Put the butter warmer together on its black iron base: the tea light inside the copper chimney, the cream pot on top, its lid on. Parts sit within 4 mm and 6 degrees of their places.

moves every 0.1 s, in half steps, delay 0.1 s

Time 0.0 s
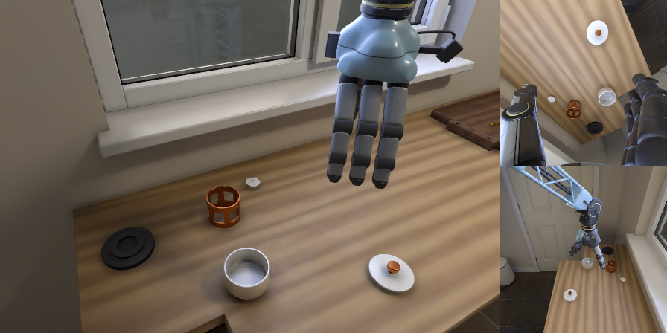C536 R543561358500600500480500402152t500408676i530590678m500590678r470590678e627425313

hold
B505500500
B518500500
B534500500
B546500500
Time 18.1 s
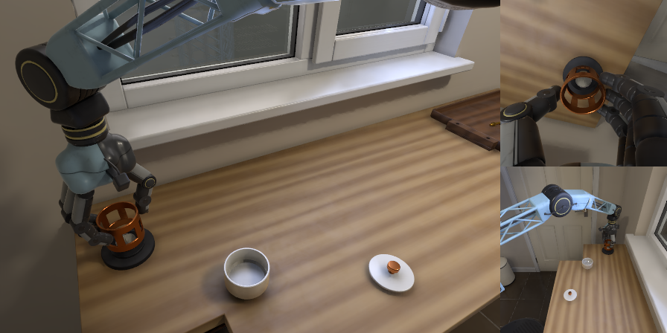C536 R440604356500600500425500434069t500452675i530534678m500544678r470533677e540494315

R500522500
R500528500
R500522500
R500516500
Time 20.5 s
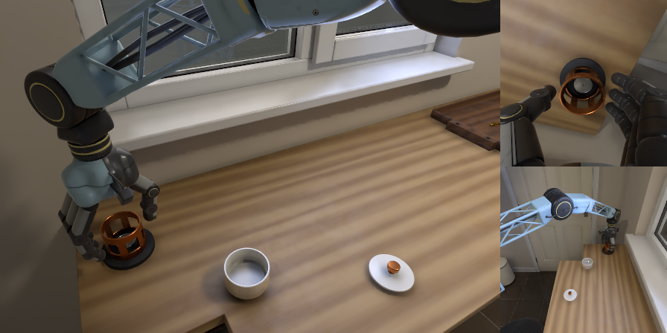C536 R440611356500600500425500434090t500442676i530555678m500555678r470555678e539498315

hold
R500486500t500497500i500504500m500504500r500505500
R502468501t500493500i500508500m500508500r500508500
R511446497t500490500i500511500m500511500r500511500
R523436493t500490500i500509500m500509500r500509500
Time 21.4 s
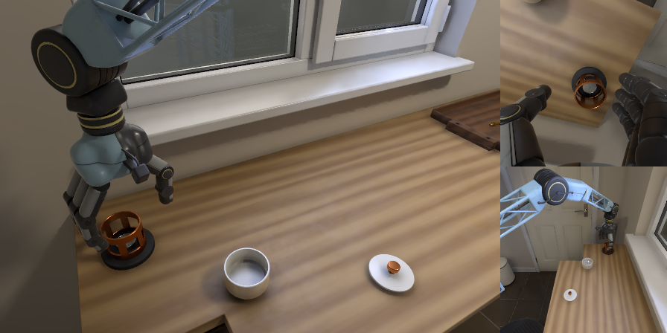C536 R453597352499600500425500434113t500431676i530567678m500567679r470567678e548473314

R600506468
R600510468
R600510468
R599510470
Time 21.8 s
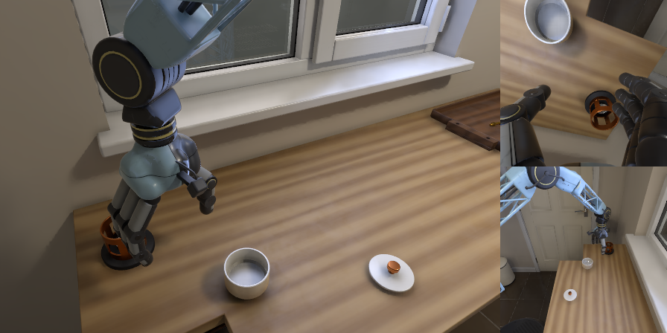C536 R474599345499600500425500434113t500430676i530567678m500567679r470567678e558456313

R599512470
R597516470
R588520473
R574522477
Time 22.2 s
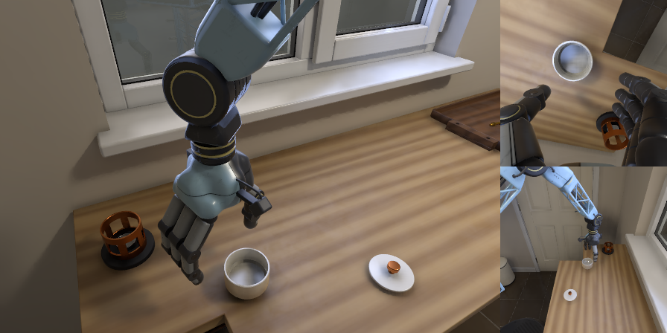C536 R494602339499600500425500434113t500430676i530567678m500567679r470567678e566446312

R549524484
R528524490
R512516495
hold
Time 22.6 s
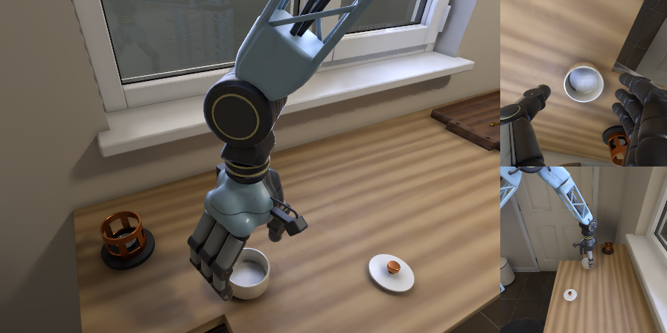C536 R501607336500600500425500434113t500430676i530567678m500567679r470567678e567445312

R500500500
hold
Rt500501500i500499500
R497510501t500505500i500496500m500498500r500497500
R496522501t500508500i500493500m500494500r500493500
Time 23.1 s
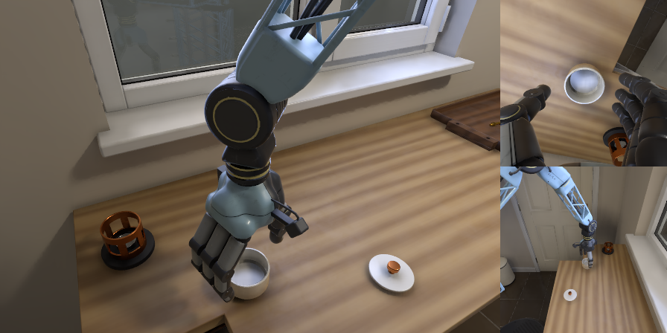C536 R501607336500600500425500434112t500431676i530566678m500567679r470567678e566446312

R496534501t500511500i500490500m500491500r500490500
R498536499t500509500i500489500m500490500r500489500
R502532501t500507500i500489500m500489500r500489500
R502524501t500505500i500489500m500489500r500489500
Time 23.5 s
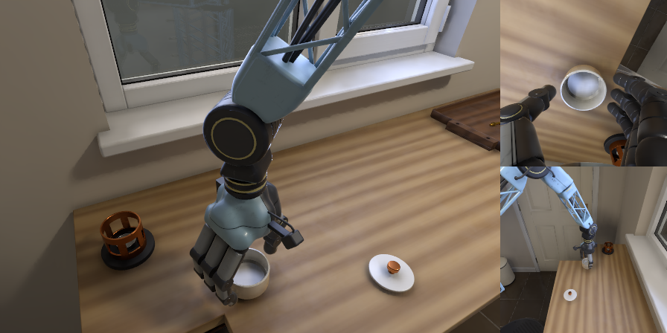C536 R501615336500600500425500434091t500441676i530554678m500556679r470554678e563451314

R500512500t500505500i500488500m500489500r500489500
Rt500507500i500489500m500489500r500488500
Rt500508500i500495500m500501500r500495500
Rt500499500i500496500r500495500
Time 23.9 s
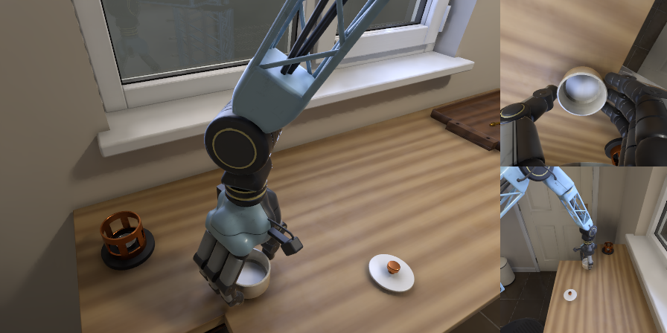C536 R501616336500600500425500434079t500446676i530542678m500548679r470542678e562452314

Rt500505500m500496499r500499499
Rt500512499i500494499m500490499r500494499
Rt500521497i500491498m500486498r500491498
Rt500520497
Rt500522497i500489498m500483498r500491499
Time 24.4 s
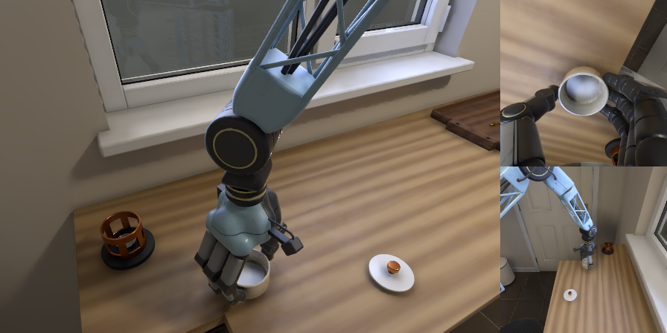C536 R501616336500600500425500434076t500450676i530539678m500549678r470537677e562452314

Rm500482498
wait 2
R500484500
R495468503
R474448509
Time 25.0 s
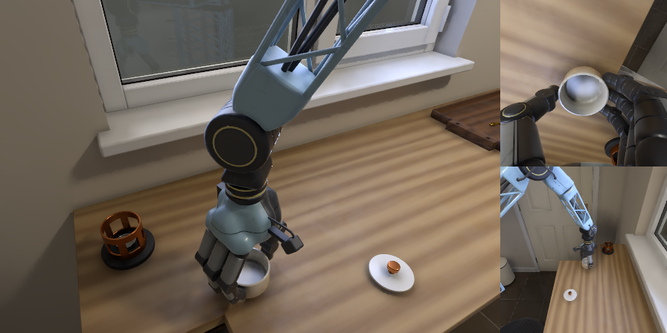C536 R500613337500600500425500434076t500449676i530539678m500548678r470537678e563450313

R451438516
R428440524
R416450526
R409458528
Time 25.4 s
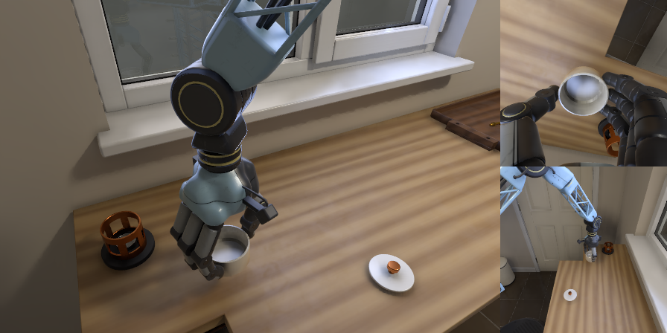C536 R490603340500600500425500434076t500449676i530539678m500548678r470537678e564449313

R407462530
R406464532
R407466530
R407466530
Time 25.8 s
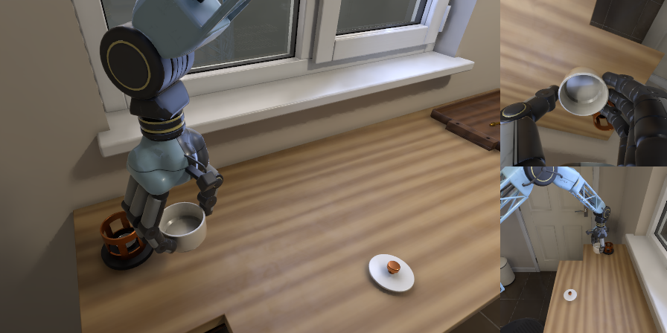C536 R470595347501600500425500434076t500449676i530539678m500548678r470537678e558456314

R407468530
R406474532
R409486528
R423506524
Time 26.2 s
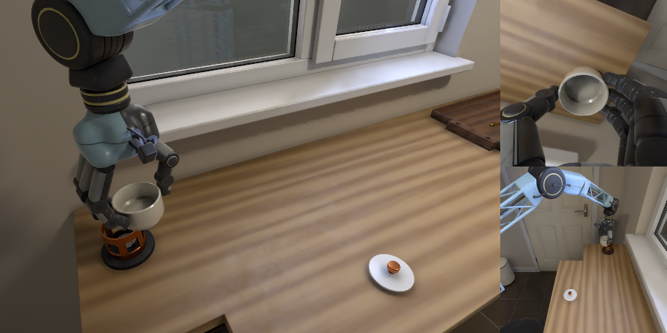C536 R448589354501600499425500434076t500449676i530539678m500548678r470537678e547475314

R442524519
R465532512
R484528503
R498516499
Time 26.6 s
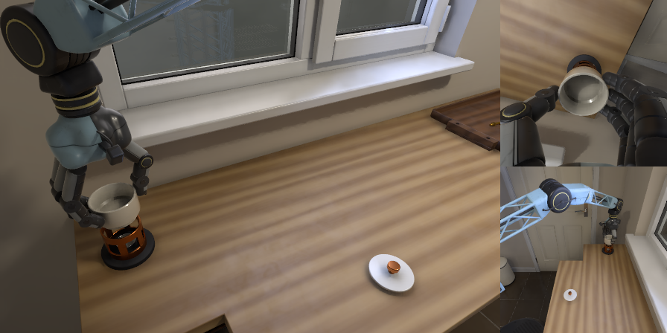C536 R440595356501600499425500434076t500449676i530539678m500548678r470537678e541489315

hold
hold
hold
R500498500
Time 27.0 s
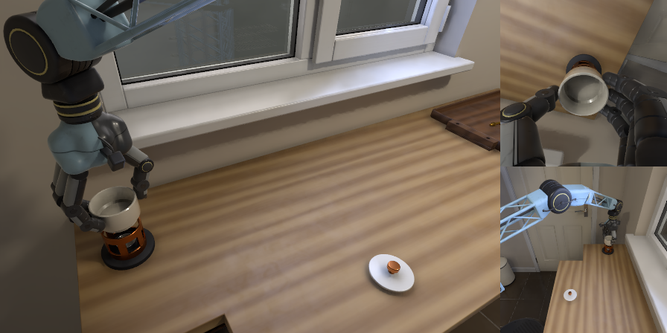C536 R440595356500600500425500434076t500449676i530539678m500548678r470537678e541489315

hold
R498506499
R498514499
R498518499
R500516500
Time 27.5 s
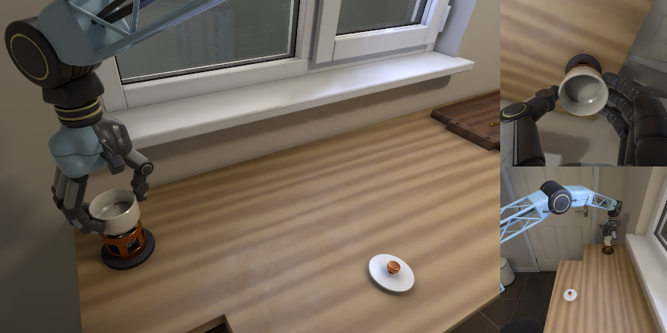C536 R440598356500600500425500434076t500449676i530539678m500548678r470537678e541491315

R501514498
R501512498
R500510500
R502508501
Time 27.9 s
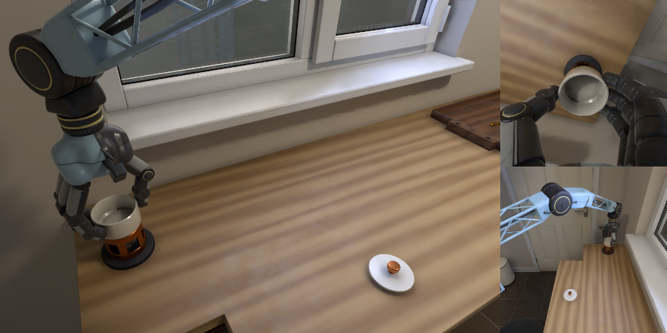C536 R440601356500600500425500434076t500449676i530539678m500548678r470537678e540492315

hold
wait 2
R500502500t500512499i500494499m500490499r500496499
Rt500501500i500499500m500499500r500499500
Rt500499500i500501500m500501500r500501500
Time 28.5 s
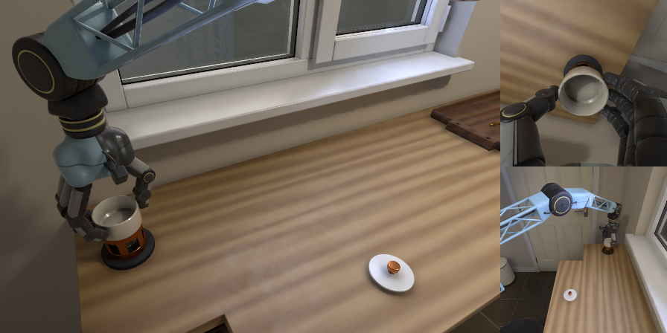C536 R440601356500600500425500434079t500447676i530540678m500550678r470538678e540492315

hold
Rt500499500i500501500m500501500r500501500
Ri500501500m500501500r500502500
Rt500496500i500505500m500505500r500505500
Rt500492500i500513500m500508500r500513500
Rt500489500i500517500m500510500r500518500
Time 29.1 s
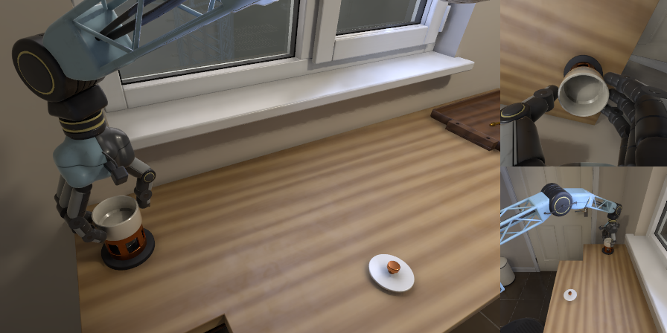C536 R440602356500600500425500434087t500444676i530545678m500554678r470543678e540493315

Rt500490500i500515500m500510500r500517500
Rt500494500m500505500r500511500
Rt500498500
Rt500501500m500499500
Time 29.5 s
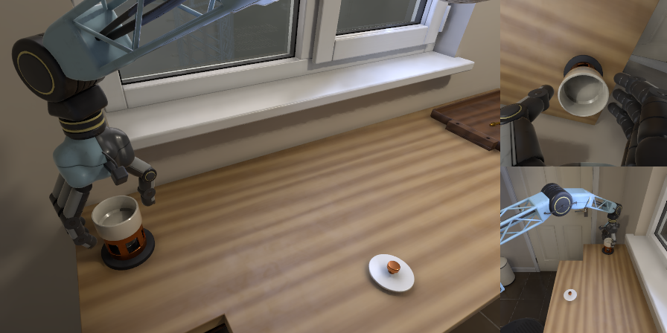C536 R440602356500600500425500434104t500436676i530559678m500562678r470559678e540493315

Rm500498500
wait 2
R500480500t500504500i500496500m500498500r500497500
R502460501t500507500i500493500m500495500r500493500
R513434500t500510500i500490500m500492500r500490500
R530426497498502499500t500510500i500489500m500489500r500489500
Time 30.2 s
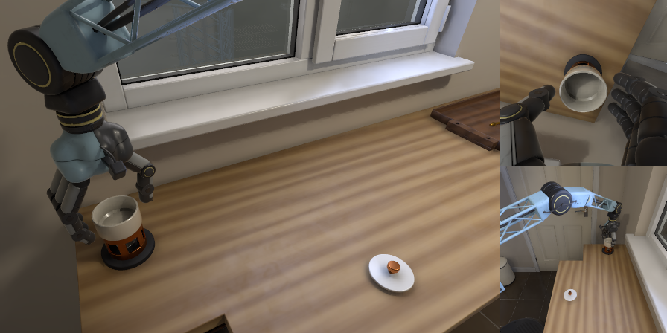C536 R440596356500600500425500434094t500441676i530555678m500558678r470556678e542487315

R557436493t500508500i500488500m500489500r500489500
R581462490498500499500t500506500i500488500m500488500r500488500
R600486489t500507500i500490500m500488500r500489500
R608504490497500501500t500509500i500495500m500495500r500495500
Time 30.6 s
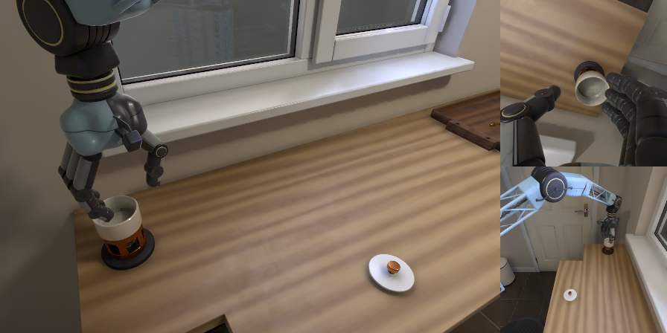C536 R450586355500600499425499434074t500449676i530543678m500547678r470544678e549471315

R613516487t500511500i500496500m500495500r500496500
R614520485t500501500i500499500m500498500r500499500
R613520487t500506499i500495499m500494499r500494499
R613520487t500502500i500499500m500498500r500499500
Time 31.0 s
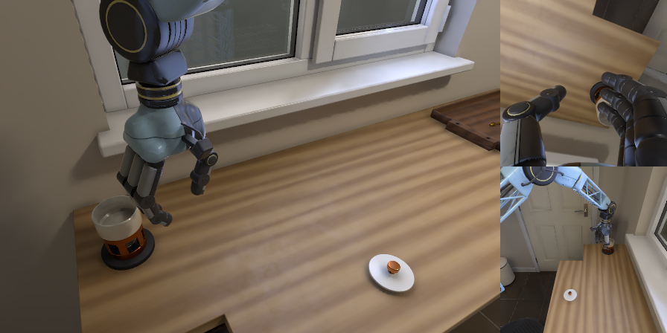C536 R476589352498600499425498434059t500457676i530537678m500539678r470538678e565450316

R615520488498500499500t500504500i500499500m500498500r500499500
R613520487t500509499i500496500m500495500r500496500
R613520487t500501500i500501500m500499500r500501500
R613522487498500499500m500501500
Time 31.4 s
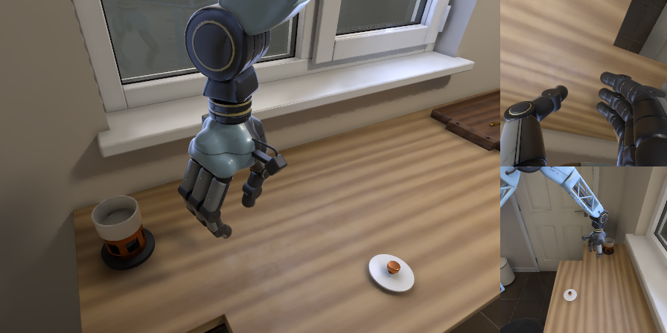C536 R500593349498600498425497434048t500463675i530534678m500535678r470534678e576440317

R613522487
R613520487
R613520487
R613520487498500499500
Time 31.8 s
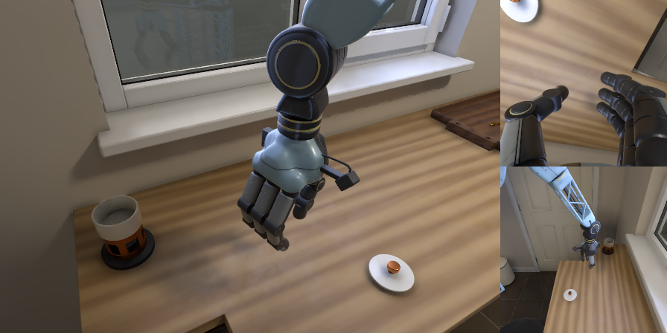C536 R524598346497600498425497434052t500461676i530536678m500536678r470537678e586433318

R613522487
R613522487
R613524487498500499500
R611524486
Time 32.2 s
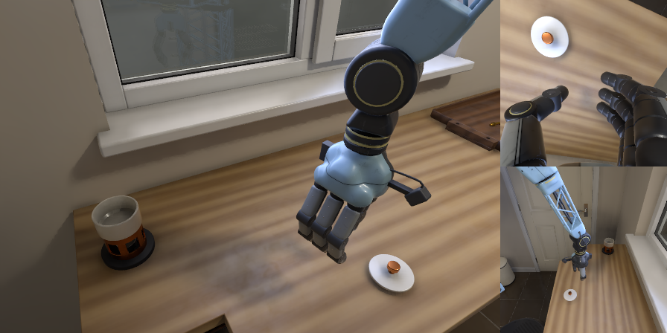C536 R547602343497600497425496434052t500461676i530537678m500537678r470537678e596430321

R602526490
R587530489500500500500
R561532492
R537530495
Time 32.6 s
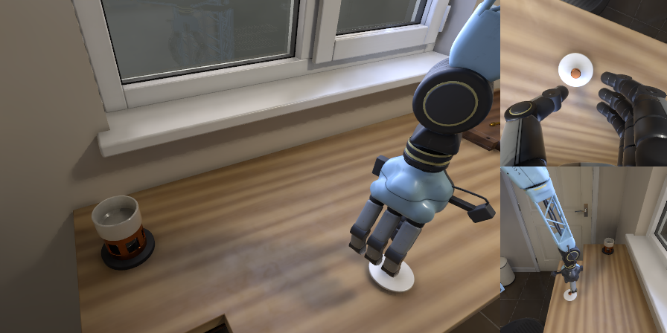C536 R567608341496600497425495434052t500461676i530537678m500537678r470537678e601430325

R515520498
hold
R500500500500500500500
hold
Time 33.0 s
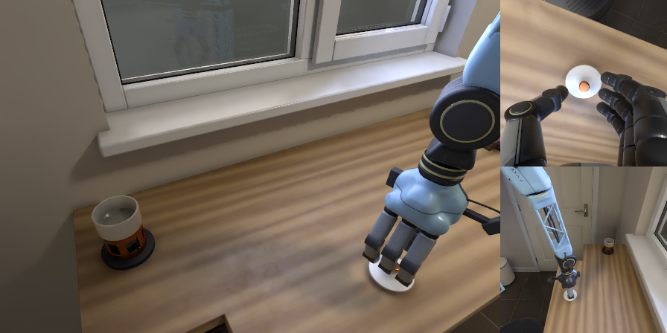C536 R570612341496600497425495434052t500461676i530537678m500537678r470537678e600432327

R500500500m500499500
R498508499t500504500i500496500m500496500r500496500
R496518499t500507500i500493500m500492500r500493500
R496526499t500510500i500490500m500490500r500490500
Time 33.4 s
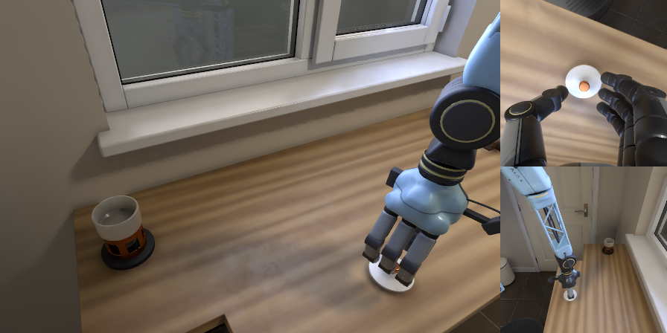C536 R570613341496600496425495434049t500463676i530535678m500535678r470535678e599433328

R498530499t500512500i500489500m500489500r500489500
R500526500t500511500i500489500m500488500r500488500
R500518500t500511500i500489500m500488500r500488500
R500510500t500511500i500490500m500495500r500490500
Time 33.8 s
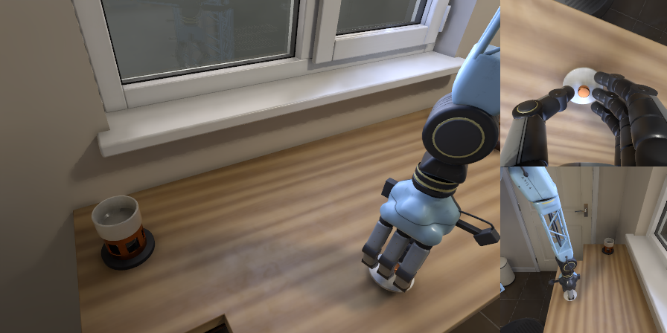C536 R570618341497600496425495434026t500474676i530524678m500523678r470524678e596436330

Rt500504500i500496500m500500499r500495500
Rt500501500m500498499r500499500
Rt500502499m500494499
Rt500505498i500499499m500492498r500499499
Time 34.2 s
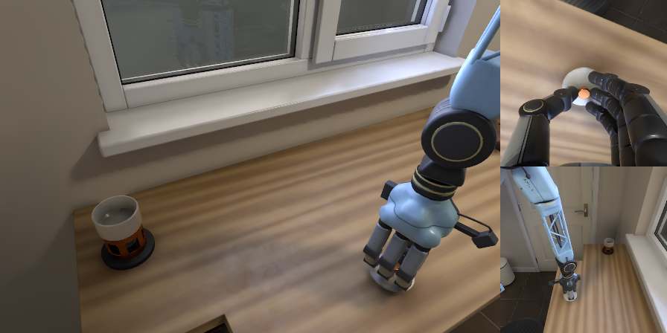C536 R570619341496600497425495434018t500479676i530516678m500521678r470515678e595437330

Rt500507497i500498499r500497499
Ri500498499
Rm500492498
hold
Ri500499500
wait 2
R496488501
R485472502
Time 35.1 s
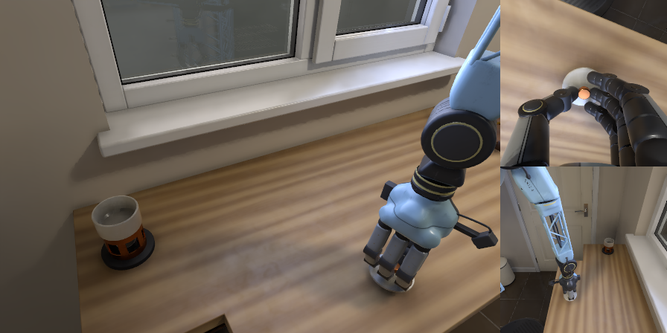C536 R570619341496600497425495434016t500480675i530514677m500520679r470513677e595437331

R456462505
R426460508
R404462512
R396464511e472498475
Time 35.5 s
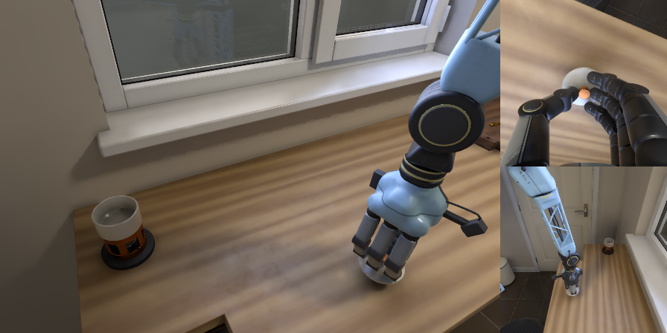C536 R559612342496600497425495434017t500480675i530514677m500520679r470513677e594433325

R395466513e469502478
R393468513e467508484
R393470513e467510485
R393468513499500502500e466514487
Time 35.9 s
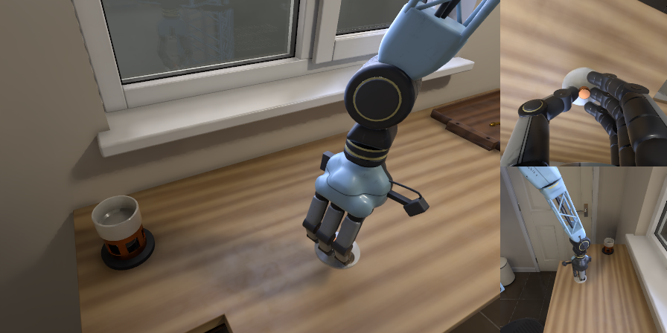C536 R537605345497600496425495434017t500480675i530514677m500520679r470513677e588435321

R393468513
R393468513
R393470513
R393470513
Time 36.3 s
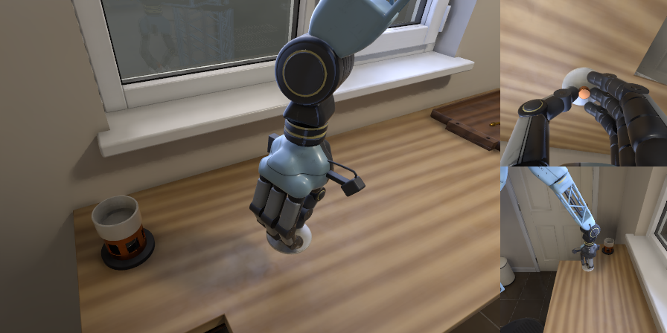C536 R517599347496600496425495434017t500480675i530514677m500520679r470513677e582437319

R393468513
R395468513
R393468513
R393470513
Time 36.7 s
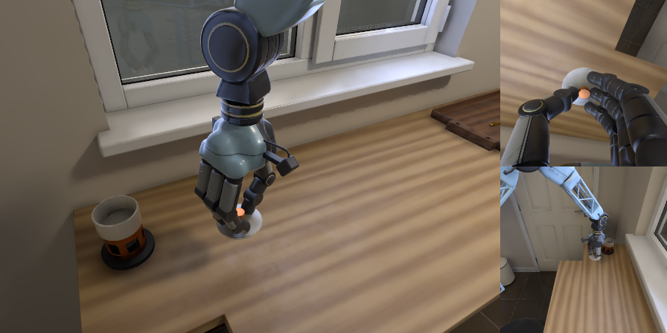C536 R492591350497600496425495434017t500480675i530514677m500520679r470513677e571445318

R393470513
R395468513
R393468513
R393470513
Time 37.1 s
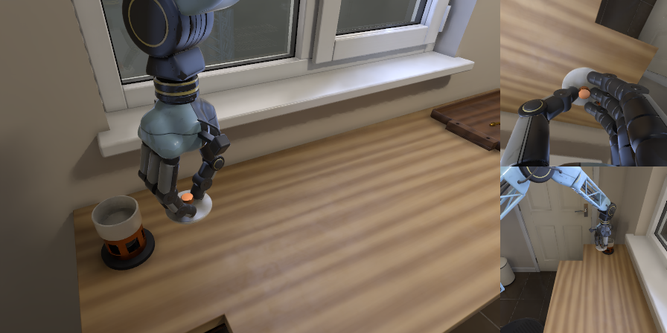C536 R470585353497600496425495434017t500480675i530514677m500520679r470513677e561456318

R393478513
R398486512
R411508510t500506499m500490497
R429526507
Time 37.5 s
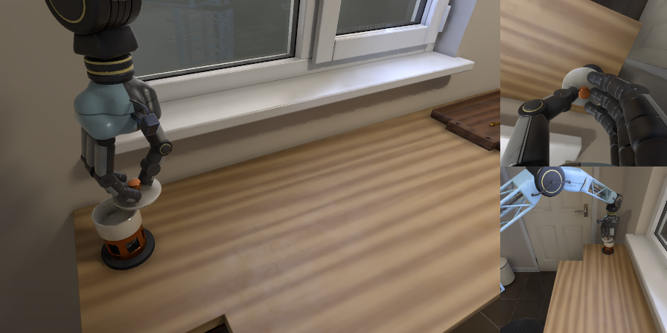C536 R448581356497600496425495434017t500480675i530514677m500520679r470513677e549474317

R458536506
R480530502
R497518501
Rt500507498i500499500r500499500
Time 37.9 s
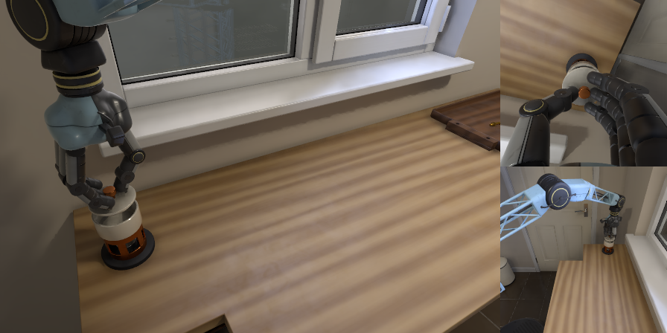C536 R440587357497600496425495434016t500480676i530514677m500520679r470513677e544483317

hold
R500498500
hold
R499508497
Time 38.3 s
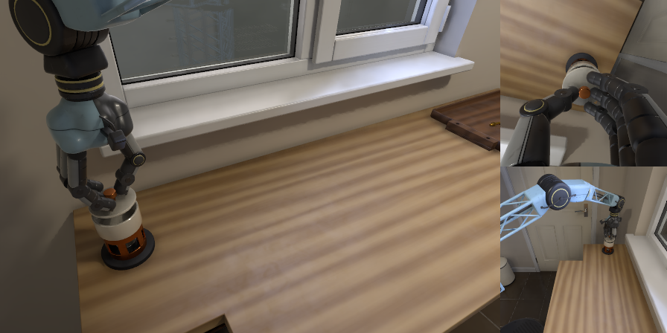C536 R440588357496600496425495434016t500481676i530513677m500520679r470512677e544483317

R499516497
R501520498i500499500m500489496r500499500
R500516500
R500512500
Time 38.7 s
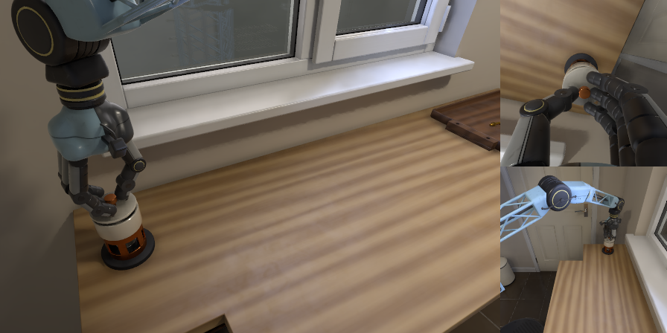C536 R440591356496600496425495434016t500480676i530512677m500520679r470511677e544485317

R500510500
R501506498
hold
hold
